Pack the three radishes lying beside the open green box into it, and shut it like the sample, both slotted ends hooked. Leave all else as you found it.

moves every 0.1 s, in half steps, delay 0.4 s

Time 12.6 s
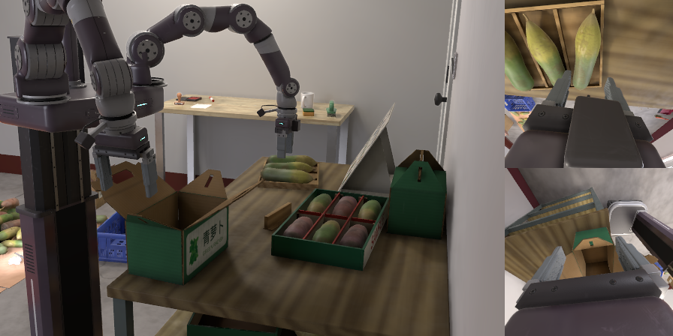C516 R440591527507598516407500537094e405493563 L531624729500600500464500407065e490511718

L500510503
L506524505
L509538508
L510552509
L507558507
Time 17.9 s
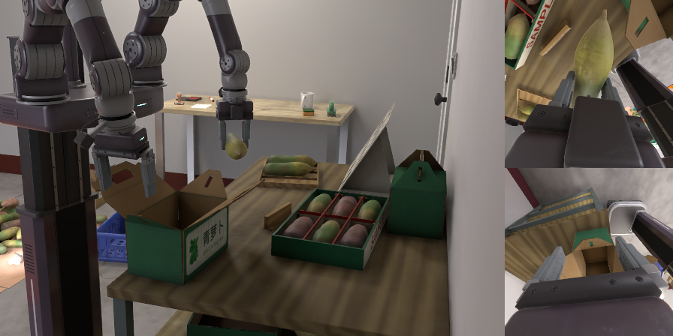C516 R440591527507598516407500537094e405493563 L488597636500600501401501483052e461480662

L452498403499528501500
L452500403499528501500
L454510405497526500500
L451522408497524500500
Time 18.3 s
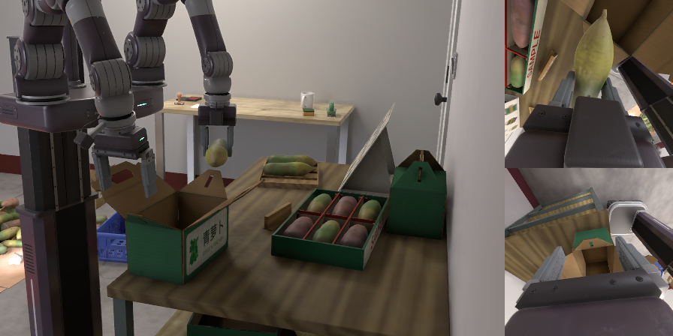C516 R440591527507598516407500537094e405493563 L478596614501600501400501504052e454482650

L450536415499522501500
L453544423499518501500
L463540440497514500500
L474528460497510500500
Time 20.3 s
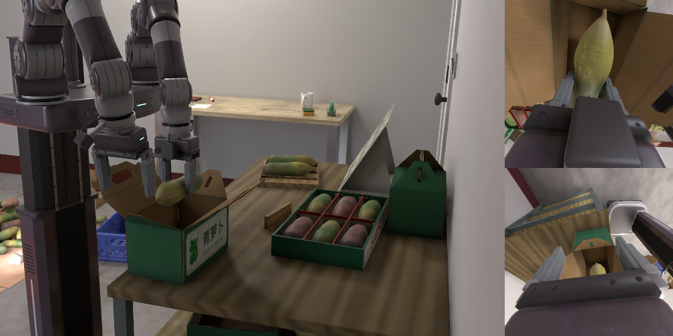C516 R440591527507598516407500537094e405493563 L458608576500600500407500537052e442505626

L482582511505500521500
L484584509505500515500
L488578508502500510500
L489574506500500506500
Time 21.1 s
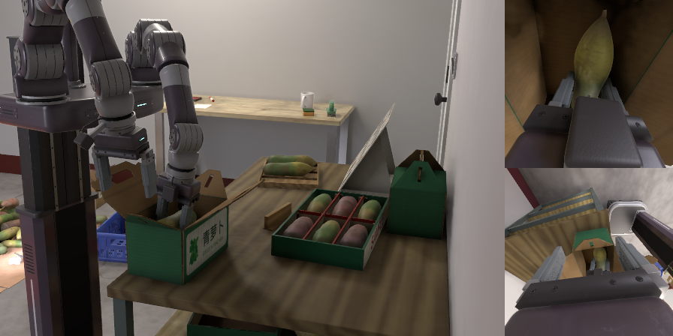C516 R440591527507598516407500537094e405493563 L453634578482598508409480537052e447528622

L499510504500500500510
L499502504500500500505
hold
hold
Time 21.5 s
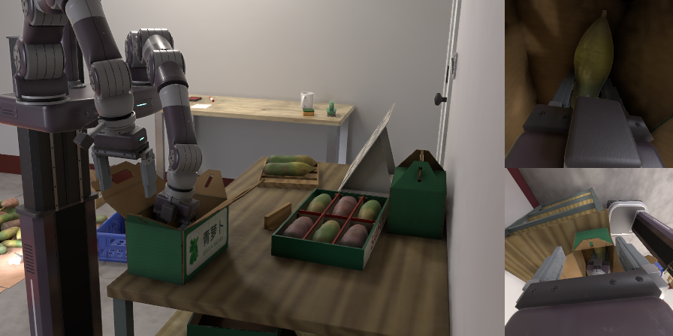C516 R440591527507598516407500537094e405493563 L452645578481598508409479537052e446540622

hold
L500498503
hold
hold
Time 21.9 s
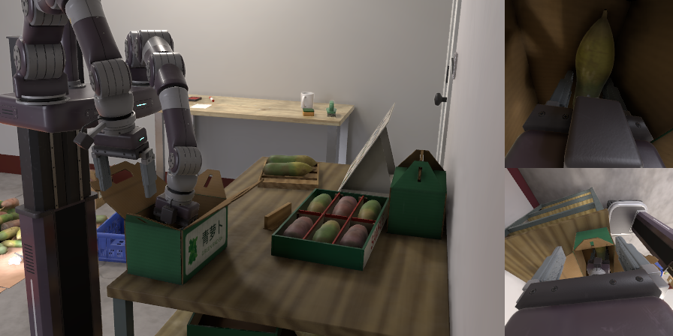C516 R440591527507598516407500537094e405493563 L452646579481598508409479537057e446541622

L500484503
L503466503
L506444500498498496500
L510424498497494492500
L514408499496490486500
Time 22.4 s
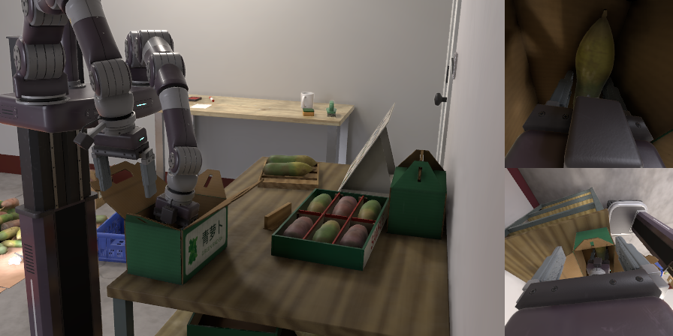C516 R440591527507598516407500537094e405493563 L452646579481598508409479537057e446541622

L518396500493488481500
L523398513495484479500
L529406531496480483504
L536424556498476490500
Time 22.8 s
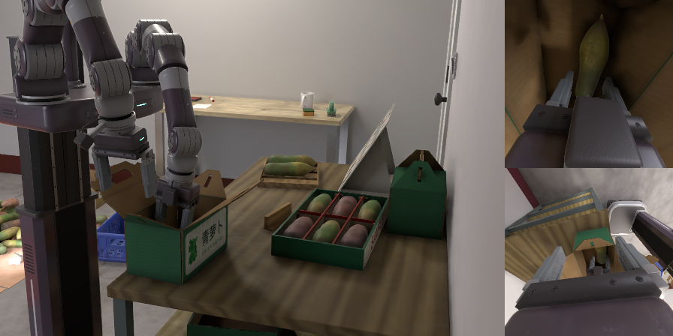C516 R440591527507598516407500537094e405493563 L453635578484599506408483535057e446529622

L541440577500474494500
L543454590501472496500
L542464594501472499503
L541472598501472501500
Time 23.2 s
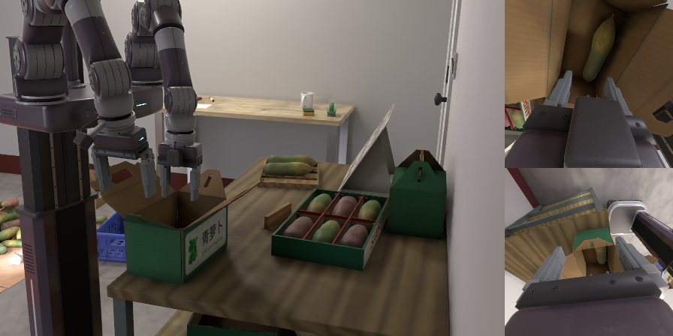C516 R440591527507598516407500537094e405493563 L459611581498600500402498522061e444506627

L541482601503472500500
L542494603503470500500
L542502603503470500500
L542508603503468500500
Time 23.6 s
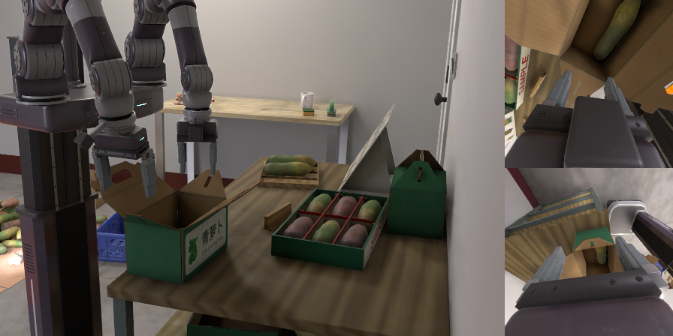C516 R440591527507598516407500537094e405493563 L469602600500600499400500501064e448491639

L540512603500468500500
L540512603500468500500
L541512601503468500500
L540512603503468500500
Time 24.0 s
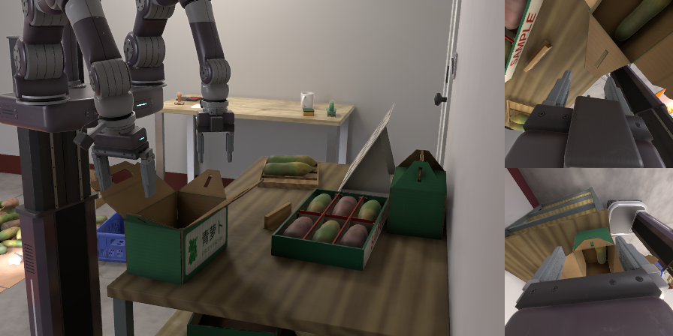C516 R440591527507598516407500537094e405493563 L479601622500600500402500479064e455485650

L540512603501468499500
L541512601501466499500
L540512603503466500500
L540512603501466499500
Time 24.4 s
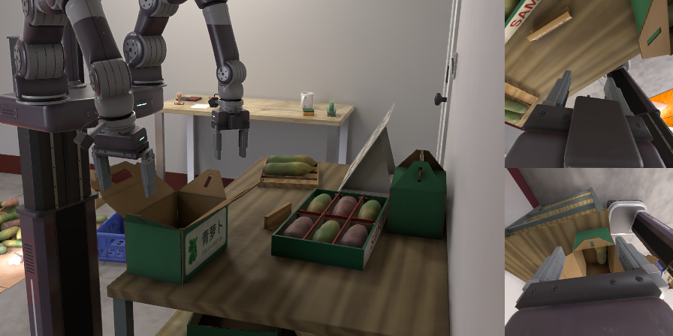C516 R440591527507598516407500537094e405493563 L488604644499600500410499456064e463484661

L541512601501466499500
L542512603503466500500
L541512601503466500500
L541512601501466499500
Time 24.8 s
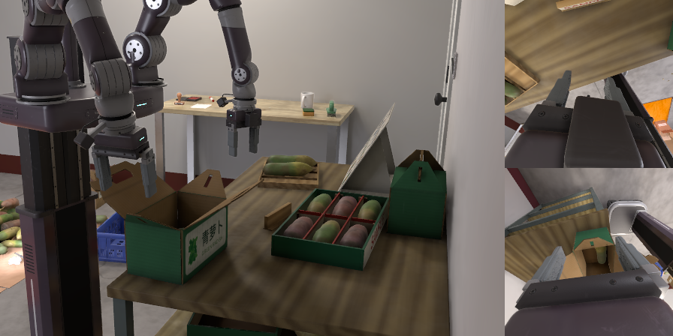C516 R440591527507598516407500537094e405493563 L497607665500600499424499435064e471485674

L541512601501466499500
L541512601503466500500
L541512604503466500500
L540512603501468499500
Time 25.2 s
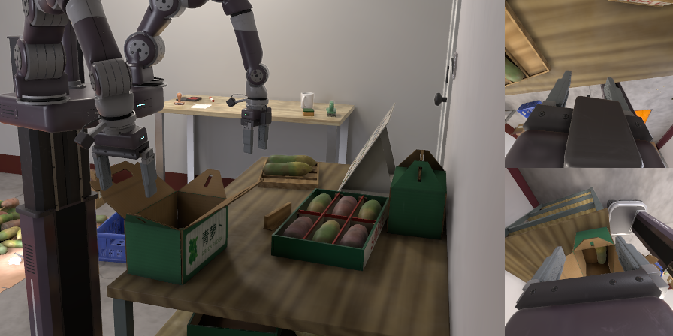C516 R440591527507598516407500537094e405493563 L506610687500600499443499418064e477488689

L541512601501466499500
L541512601503466500500
L541512601503468500500
Re501504499 L539512600501470499500e519538557
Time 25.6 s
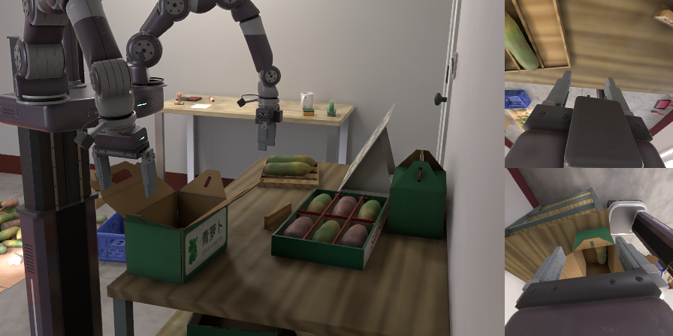C516 R440591527507598516407500537094e405493563 L515612709499600499466499406064e482493703

L539516600501472499500
L539528597504476498500
L534538587503482500500
L525534565501490499500
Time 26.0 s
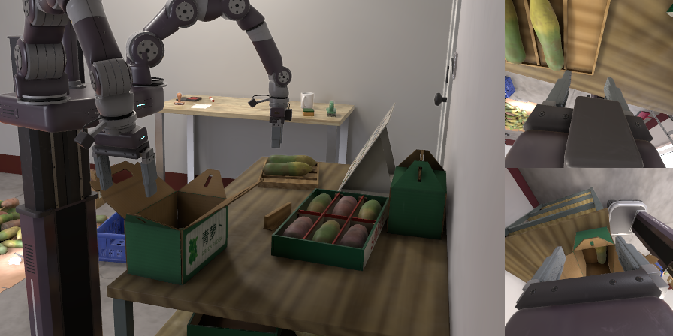C516 R440591527507598516407500537094e405493563 L525615730499600499489499401064e485501716

L515528540
L507516519
hold
L497498500501498499500
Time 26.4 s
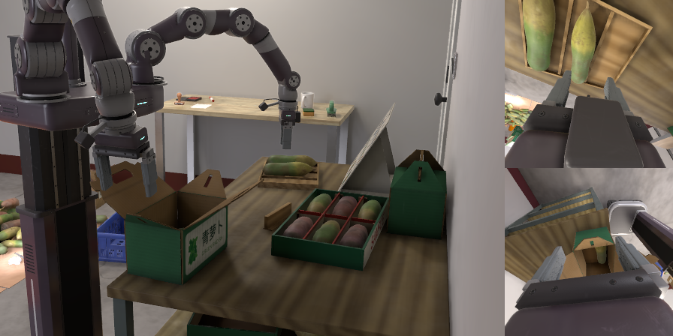C516 R440591527507598516407500537094e405493563 L533622750499600499505499400064e488514728

hold
hold
hold
hold
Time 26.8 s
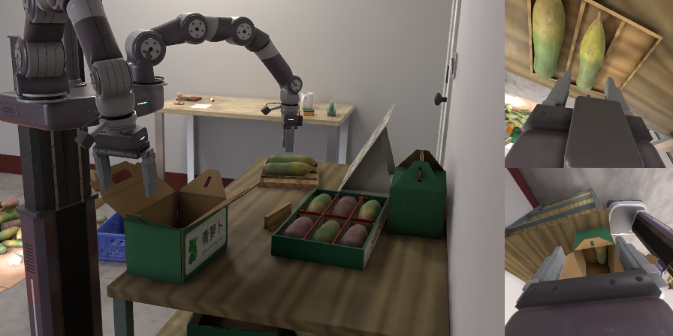C516 R440591527507598516407500537094e405493563 L535625754500600500506500400064e488520731

hold
L497496497
hold
L496498499
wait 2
L499508499
